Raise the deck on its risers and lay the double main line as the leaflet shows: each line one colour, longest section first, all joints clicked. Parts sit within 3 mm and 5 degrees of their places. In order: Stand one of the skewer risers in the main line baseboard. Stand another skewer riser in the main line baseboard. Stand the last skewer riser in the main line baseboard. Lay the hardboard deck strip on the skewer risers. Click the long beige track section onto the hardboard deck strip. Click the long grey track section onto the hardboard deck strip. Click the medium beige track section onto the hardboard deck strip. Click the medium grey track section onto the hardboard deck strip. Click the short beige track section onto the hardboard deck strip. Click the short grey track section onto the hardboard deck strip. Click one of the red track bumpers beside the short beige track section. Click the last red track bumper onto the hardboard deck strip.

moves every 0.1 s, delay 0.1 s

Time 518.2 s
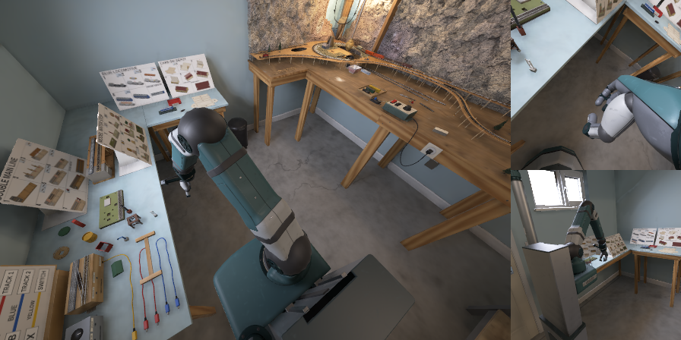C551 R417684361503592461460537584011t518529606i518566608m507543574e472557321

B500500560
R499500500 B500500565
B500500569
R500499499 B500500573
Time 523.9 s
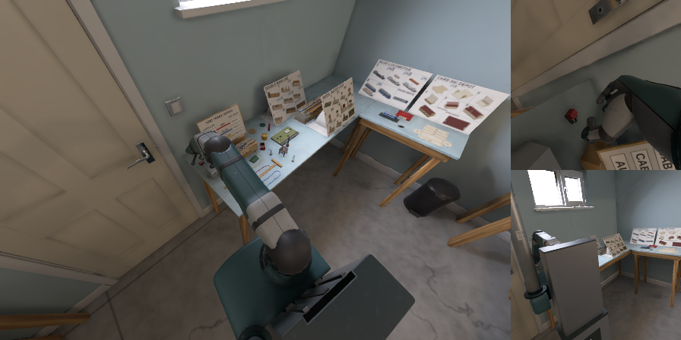C551 R411697434517594529414500551019t517523607i517571608m507543574e471597347

R503517500502498499500
R502524500
R501527500501499500500
R501524499
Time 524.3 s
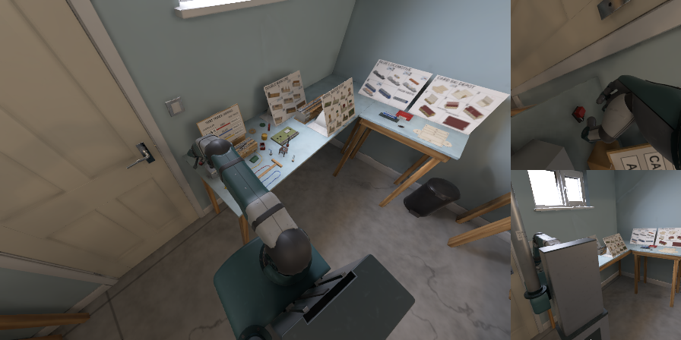C551 R412706434518593531413500549019t517523607i517571608m507543574e470604348

R500518500
R500511500
R500506500
hold
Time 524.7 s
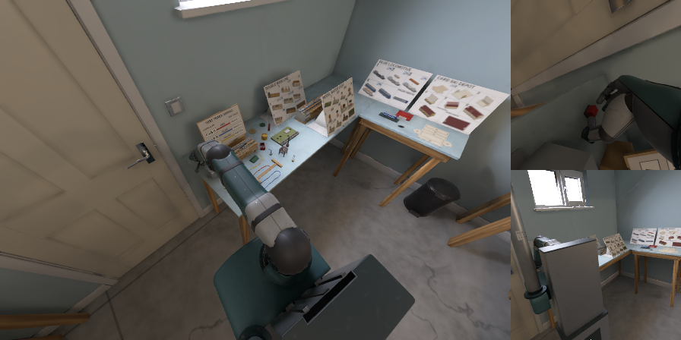C551 R412712434518593532413500549019t517523607i517571608m507543574e470608349

hold
hold
Rt500506500i500495500
hold
Ri500495500
